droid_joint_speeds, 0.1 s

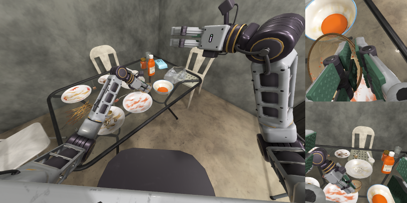R joints 46 35 -16 134 -122 69 29, 531 -76 504, 69 70 -18, 67 -72 -21, 112. L joints 34 16 -19 95 52 -84 152, 673 78 150, 35 -60 -72, -84 -54 4, 10. Torso joints 251. Camera 106 4 617, 69 4 -72, 6 -100 0

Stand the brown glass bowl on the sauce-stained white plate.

[0.00, 0.00, 0.00, 0.00, 0.00, 0.00, 0.00, 0.00, -0.18, 0.33, -0.15, 0.43, -0.24, -0.12, -0.20, 1.00, 0.000]
